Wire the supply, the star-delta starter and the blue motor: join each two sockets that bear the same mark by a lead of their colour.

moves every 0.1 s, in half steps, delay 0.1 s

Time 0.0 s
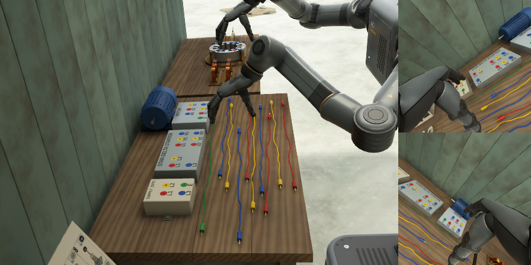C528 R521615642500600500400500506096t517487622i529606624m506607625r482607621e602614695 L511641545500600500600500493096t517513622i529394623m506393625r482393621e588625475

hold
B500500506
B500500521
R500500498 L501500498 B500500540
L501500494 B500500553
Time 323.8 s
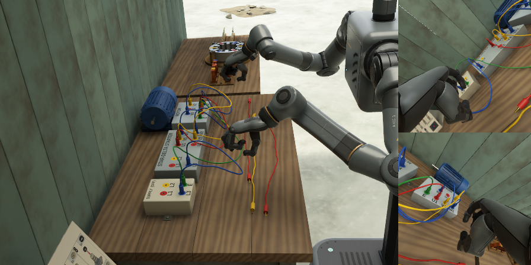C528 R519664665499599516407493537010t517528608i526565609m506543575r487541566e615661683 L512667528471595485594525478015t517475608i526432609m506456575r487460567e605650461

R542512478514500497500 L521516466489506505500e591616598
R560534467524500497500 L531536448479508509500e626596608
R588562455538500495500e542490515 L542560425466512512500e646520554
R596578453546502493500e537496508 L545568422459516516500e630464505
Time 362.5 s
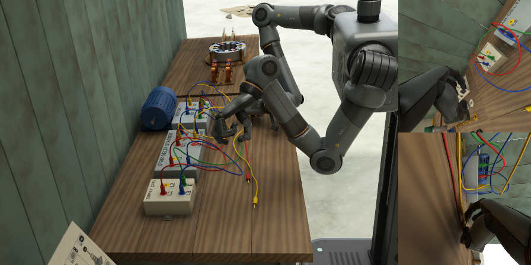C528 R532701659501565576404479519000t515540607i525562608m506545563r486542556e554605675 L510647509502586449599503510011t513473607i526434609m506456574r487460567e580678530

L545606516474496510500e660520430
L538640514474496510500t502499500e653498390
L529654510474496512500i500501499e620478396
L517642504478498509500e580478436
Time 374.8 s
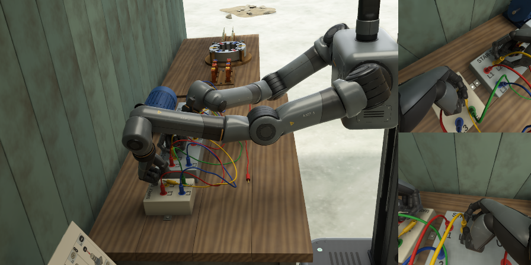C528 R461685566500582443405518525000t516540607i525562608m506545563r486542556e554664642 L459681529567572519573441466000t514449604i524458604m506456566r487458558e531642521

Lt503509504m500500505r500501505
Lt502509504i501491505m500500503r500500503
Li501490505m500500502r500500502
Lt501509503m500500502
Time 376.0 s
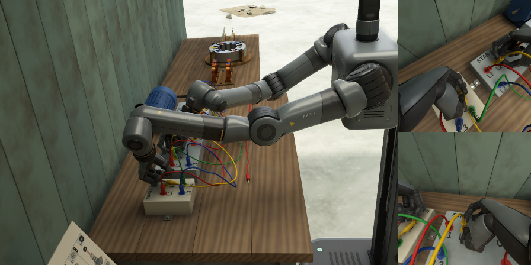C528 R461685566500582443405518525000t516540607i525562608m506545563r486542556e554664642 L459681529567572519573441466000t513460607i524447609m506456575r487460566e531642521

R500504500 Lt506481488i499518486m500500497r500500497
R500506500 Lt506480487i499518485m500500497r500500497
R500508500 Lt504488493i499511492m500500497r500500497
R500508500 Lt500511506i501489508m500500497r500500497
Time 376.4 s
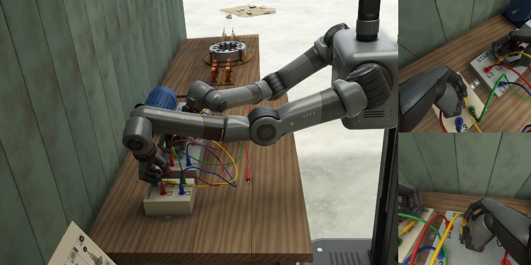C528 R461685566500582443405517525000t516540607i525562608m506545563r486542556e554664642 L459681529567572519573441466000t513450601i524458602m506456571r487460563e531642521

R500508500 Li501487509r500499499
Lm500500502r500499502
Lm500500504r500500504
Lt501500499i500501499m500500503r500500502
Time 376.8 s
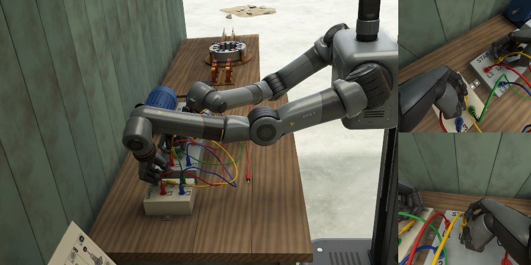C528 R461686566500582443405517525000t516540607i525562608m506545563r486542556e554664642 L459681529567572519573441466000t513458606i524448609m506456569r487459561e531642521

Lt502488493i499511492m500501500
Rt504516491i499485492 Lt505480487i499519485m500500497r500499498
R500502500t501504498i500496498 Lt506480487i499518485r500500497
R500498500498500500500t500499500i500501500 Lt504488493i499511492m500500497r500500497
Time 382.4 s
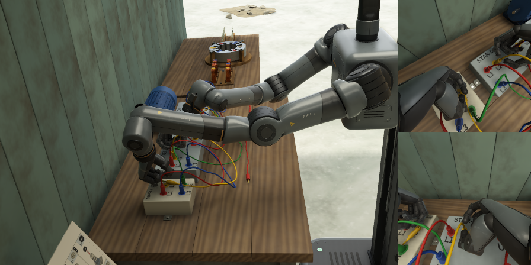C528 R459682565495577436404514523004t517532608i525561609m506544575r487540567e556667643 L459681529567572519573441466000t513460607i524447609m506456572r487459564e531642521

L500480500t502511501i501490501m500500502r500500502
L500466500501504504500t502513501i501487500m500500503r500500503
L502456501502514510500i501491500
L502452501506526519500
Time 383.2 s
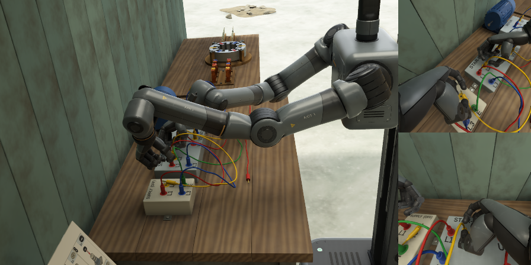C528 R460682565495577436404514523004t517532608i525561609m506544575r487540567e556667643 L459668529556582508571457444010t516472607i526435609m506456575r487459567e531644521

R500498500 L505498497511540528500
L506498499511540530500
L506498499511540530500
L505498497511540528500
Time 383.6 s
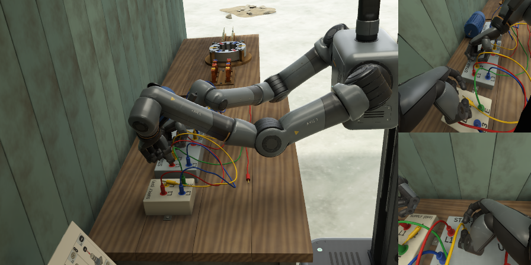C528 R459681565495577436404514523004t517532608i525561609m506544575r487540567e556667643 L459668528537593500556478420010t517472607i526436609m506456575r487459567e534650518

L505500495511542528500
L503504495511542528500e512516483
L503514497510538526500e515520468
L506528499510534524500e521524458
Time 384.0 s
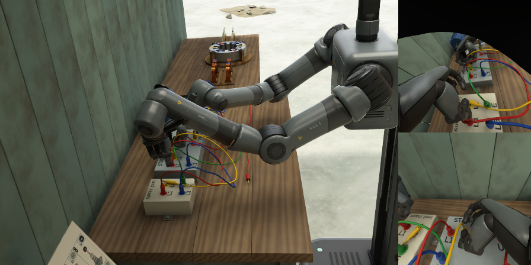C528 R459681566495577436404514523004t517532608i525561609m506544575r487540567e556667643 L459668527515599499531495405010t517472607i526436609m506456575r487459567e536654515

L503540497506528519500e523522458
L501544498505516511500e519516465
L502542500e515514476
L500528502e510508483
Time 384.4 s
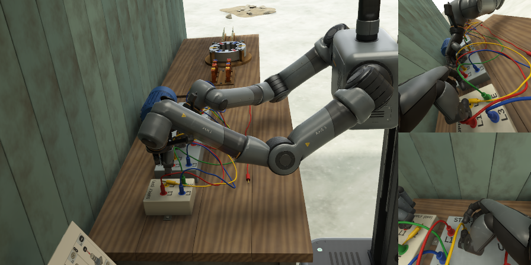C528 R460681565495577436404514523004t517532608i525561609m506544575r487540567e556667643 L460676527500600503511503401010t517472607i526436609m506456575r487459567e540659506

L500516500e506504488
Lt500499501
hold
hold
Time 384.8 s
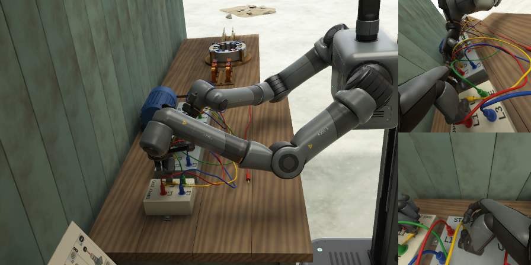C528 R459681566495577436404514523004t517532608i525561609m506544575r487540567e556667643 L460680527500600503511503401009t517472607i526436609m506456575r487459567e542660504

hold
L500502500
R500502500e501492504 Le502494500
Re503486503 Lt500500499e504488499
Re506484501 Le504484501
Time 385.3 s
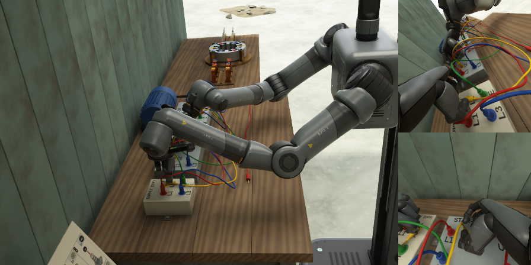C528 R459681565495577436404514523004t517532608i525561609m506544575r487540567e556666643 L460680527500600503511503401009t517471608i526436609m506456575r487459567e542660504

Re508482498 Le507482503
Re508476498 Le506478501
Re508474498 Lt500501500e508474500
Re510472498 Le509472502
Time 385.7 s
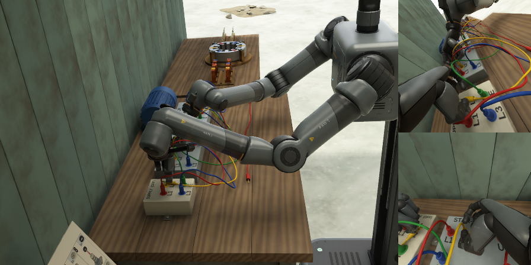C528 R459682566495577436404514523004t517532608i525561609m506544575r487540567e558661643 L460680527500600503511503401009t517471607i526436609m506456575r487459567e543655504

Re509472496 Le507470503
Re509472496 Le507470503
Re507472496 Le507472503
Re507476496 L502500500e504476501
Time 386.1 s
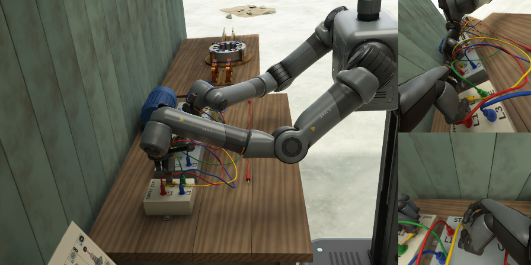C528 R459681566495577436404514523004t517532608i525561609m506544575r487540567e559655642 L460680527501600503511503401009t517472607i526436609m506456575r487459567e545649505

Re505480497 Lt501500500e504480501
R500498500e503484497 Le502482501
Re501488498 L500498500
hold
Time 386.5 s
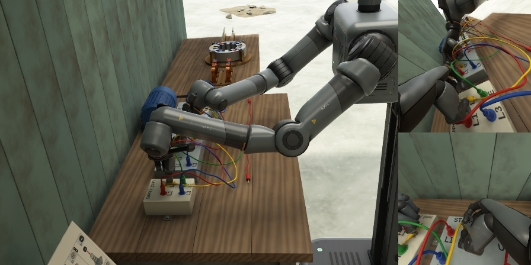C528 R459681565495577436404514523004t517532608i525561609m506544575r487540567e561650641 L460680527501600503511503401009t518472607i526436609m506456575r487459567e545644505

hold
L496512501
L494522501500498500500t500500501
L496528501
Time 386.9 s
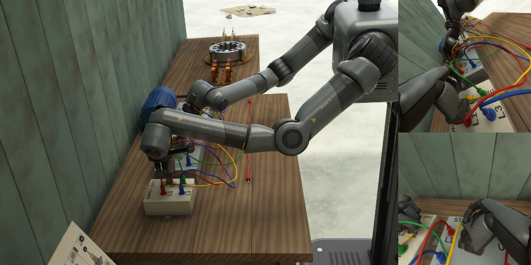C528 R460681565495577436404514523004t517532608i525561609m506544575r487540567e561650641 L459682527501600503511503401009t518472607i526436609m506456575r487459567e545643505

L498528500t499500500
L500524500
L500516500
L500512500
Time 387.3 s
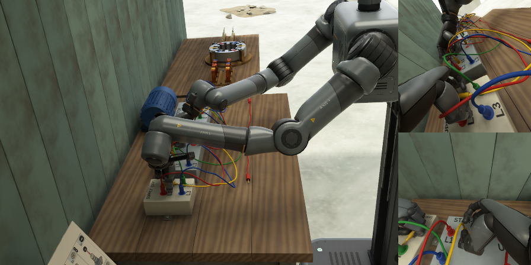C528 R459681565495577436404514523004t517532608i525561609m506544575r487540567e561650641 L459688528501600503512503401009t517472608i526436609m506456575r487459567e545643506

L500508500
hold
hold
Lt500498501i500503500
L500502500t500496501i499505500
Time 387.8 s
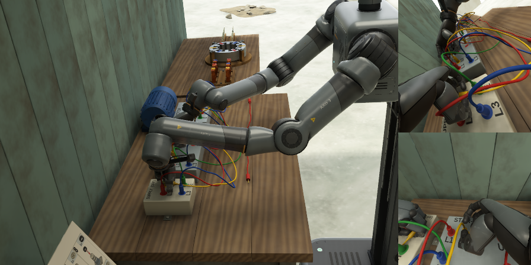C528 R460681565495577436404514523004t517532608i525561609m506544575r487540567e561650641 L459689527500600503512503401009t517472607i526436609m506456575r487459567e545643506

hold
Li499505500
Lt500498500i499505500
Li499505500
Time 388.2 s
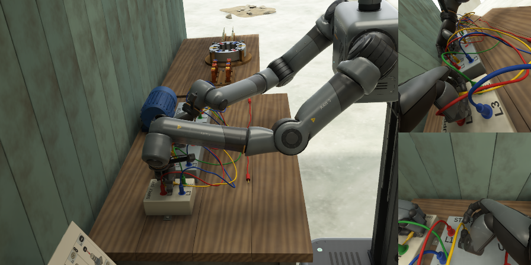C528 R460681565495577436404514523004t517532608i525561609m506544575r487540567e561650641 L459689527500600503512503401003t517468607i525442609m506456575r487459567e545643506

Lt500501500i500502499
Lt501497499i500505498m500500498r500500498
Lt501493498i499507496m500500497r500500497
Lt501492498
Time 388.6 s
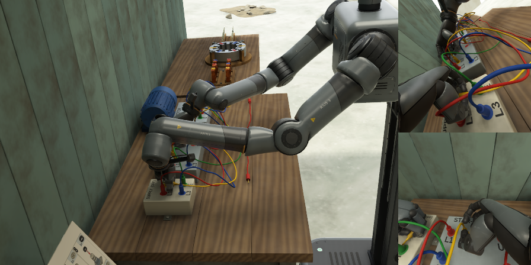C528 R460681565495577436404514523004t517532608i525561609m506544575r487540567e561650641 L459689528500600503512503401002t517469607i525444609m506456574r487459566e545643506

Lt501491497i499508495m500500497r500500497
L500494500t502487495i499512493m500500497r500500497
L500486500t502486494i499513492m500500497r500500497
L500472500m500500497r500500497
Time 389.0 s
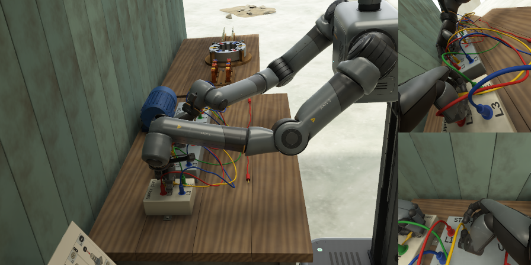C528 R459681565495577436404514523004t517532608i525561609m506544575r487540567e561650641 L459688528501600503512503401000t516467607i525445608m506456570r487459562e545644506

L500460502m500500497r500500497
L501448504m500500497
L501442506m500500497r500499497
L500438502
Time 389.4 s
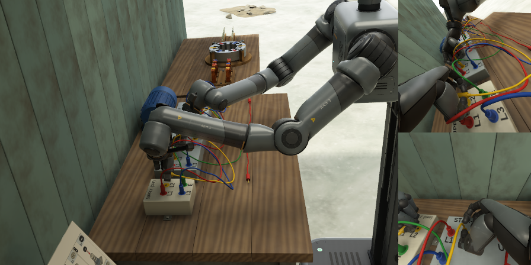C528 R459681565495577436404514523004t517532608i525561609m506544575r487540567e561650641 L459679528500600503512503401000t515467607i525445608m506456566r487459559e545643505

L500438498t504486494i499513492m500499498
L500444498m500499498r500499499
L499454496
L501474498
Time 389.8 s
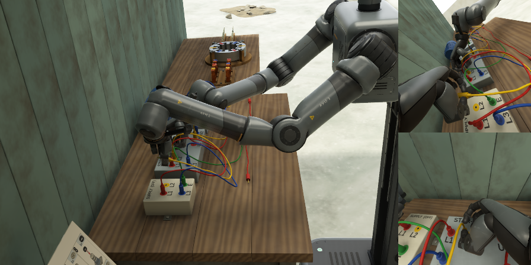C528 R459681565495577436404514523004t517532608i525561609m506544575r487540567e561650641 L459666528500600503512503401000t515466607i525445609m506455564r487458557e543640504

hold
hold
hold
hold
hold
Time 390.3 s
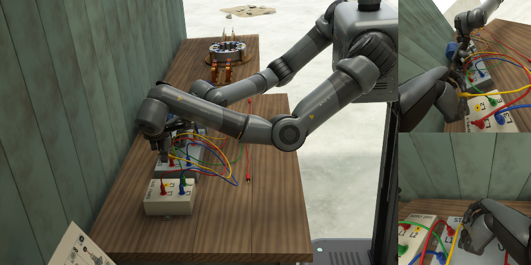C528 R459681565495577436404514523004t517532608i525561609m506544575r487540567e561650641 L459664527500600503512503401000t515466607i525445609m506455563r486458557e543639504

L500502502
hold
hold
hold
Lt504487495i499512493e504498489
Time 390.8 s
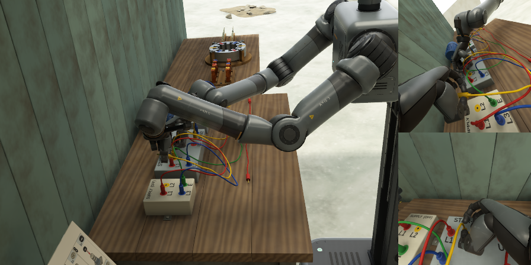C528 R459681565495577436404514523004t517532608i525561609m506544575r487540567e561650641 L459664528500600503512503401000t515466607i525445609m506455563r486458557e543639504

Le505488468
L500498498t504488495e508480453
Lt504489495i499511493e507474451
Le507468451
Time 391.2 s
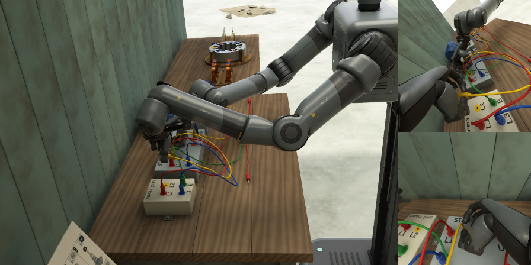C528 R459681565495577436404514523004t517532608i525561609m506544575r487540567e561650641 L459664528501600503512503401000t515466607i525445609m506455563r486458557e543637498

Le506466455
Lt503489495e505464460
Le504460464
L501498498500498502500
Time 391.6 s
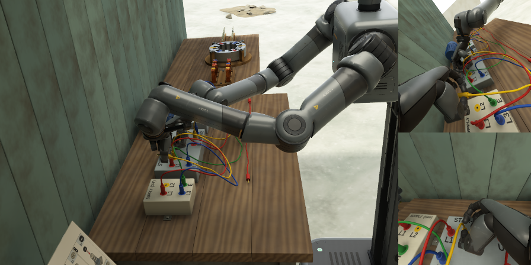C528 R459681565495577436404514523004t517532608i525561609m506544575r487540567e561650641 L459664528501600503512503401000t516466607i525445609m506455563r486458557e544629489

L505498495e507492484
L509500494500498500500e509496486
L512500491
L517500486500496500500
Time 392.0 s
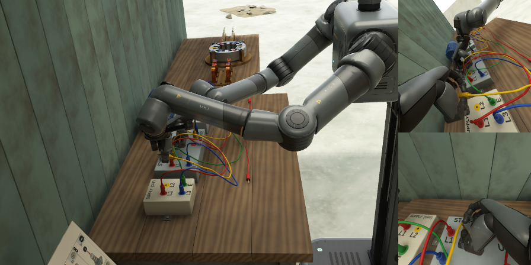C528 R459681565495577436404514523004t517532608i525561609m506544575r487540567e561650641 L460664527500600503513503401000t515466607i525445609m506455563r486458557e546626484

L520498481500492500500
L526498480502488500500
L530498479502484500500
L536500477500482500500
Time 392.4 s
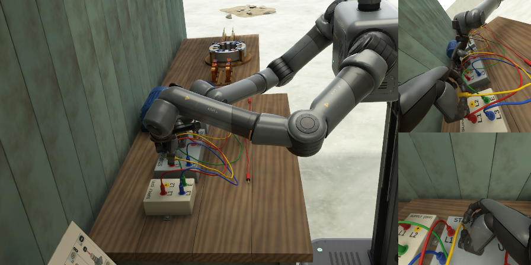C528 R459681565495577436404514523004t517532608i525561609m506544575r487540567e561649641 L464664523500600503519503402000t515466607i525445609m506455563r486458557e551627478

L539500474500478500500
L543500474500476500500
L549498472500474500500
L553498471500474500500
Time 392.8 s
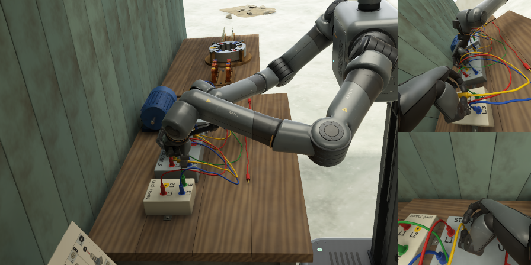C528 R459681565495577436404514523004t517532608i525561609m506544575r487540567e561649641 L473664517499600503534503406000t515466607i525445609m506455563r486458557e563629468

L557500470501474498500
L559500472501474498500
L560500474500474500500
L559500478500474500500
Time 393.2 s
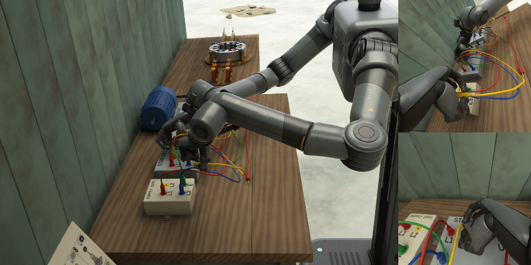C528 R459681565495577436404514523004t517532608i525561609m506544575r487540567e561649641 L485664511499600503553503415000t515466607i525445609m506455563r486458557e580627459

L559500480500474498500
L559500482500474498500
L560500484500476500500
L556504485500476500500
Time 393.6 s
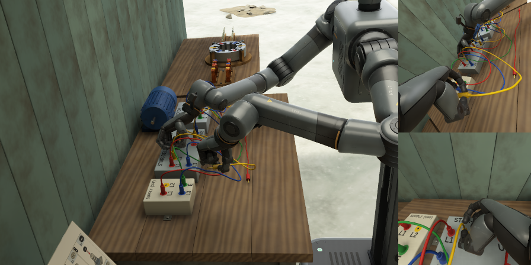C528 R459681565495577436404514523004t517532608i525561609m506544575r487540567e561649641 L498664506498600503569503428000t515466607i525445609m506455563r486458557e597622453

L552506486500474498500
L547510489500474498500
L543514490498474500500
L539518489497474503500
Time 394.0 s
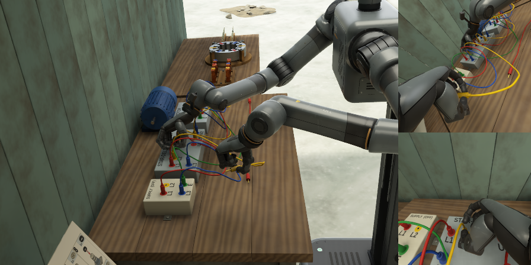C528 R460681565495577436404514523004t517532608i525561609m506544575r487540567e561649641 L509665503497600503582504443000t515466607i525445609m506455563r486458557e612623453

L533520492493474506500
L527522494489476507500
L518520490487478507500e527482500
L514518489486480509500e501394471
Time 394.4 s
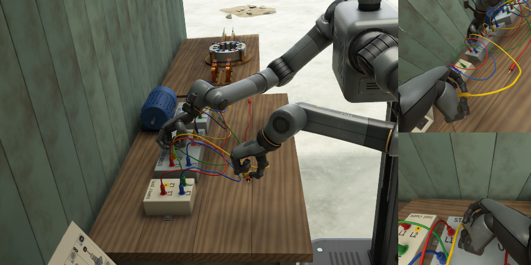C528 R460681565495577436404514523004t517532608i525561609m506544575r487540567e561649641 L517669501493600497591505460000t515466607i525445609m506455563r486458557e624627457

L515526501484482510500e483390469
L514536509482480510500e481470490
L510540506478476511500e484532502
L506540507478474511500e477556507
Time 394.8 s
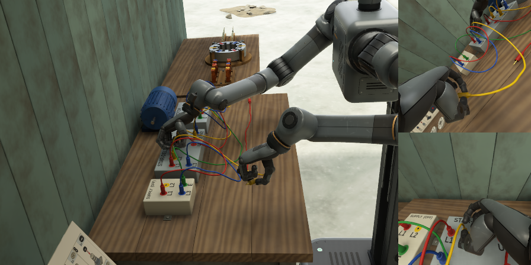C528 R459681565495577436404514523004t517532608i525561609m506544575r487540567e561650641 L520676500487597481597508476000t515466607i525445609m506455563r486458557e622615452

L504542509476476510500
L503546514476478510500
L502544518475480508500
L503544520475484506500
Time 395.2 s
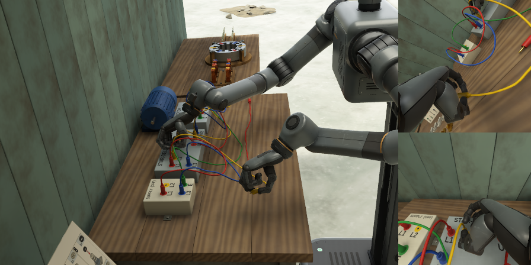C528 R459681565495577436404514523004t517532608i525561609m506544575r487540567e561650641 L521684501485592464599513491000t515466607i525445609m506455563r486458557e617626455

L503540520475488506500
L505538519475492506500e470558532
L505532519474496504500
L502528518476498503500
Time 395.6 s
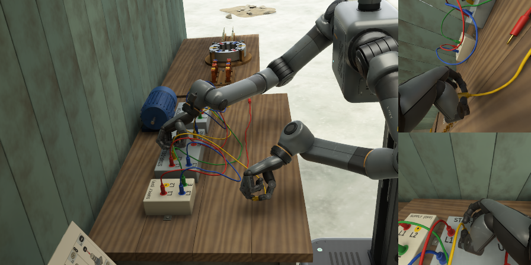C528 R459681565495577436404514523004t517532608i525561609m506544575r487540567e561650641 L521693505485582445598517498000t515466607i525445609m506455563r486458557e610642462

L502526516477498505500
L503522512477500505500
L502518508480500503500
L501514506486500501500
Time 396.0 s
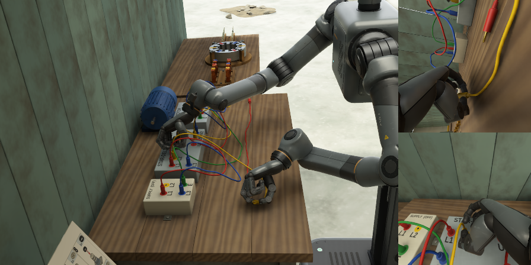C528 R459681565495577436404514523004t517532608i525561609m506544575r487540567e561650641 L521698507482570431598521496000t515466607i525445609m506455563r486458557e605650468

L501510504492500502500
L500506500496500501500
L500504500
hold
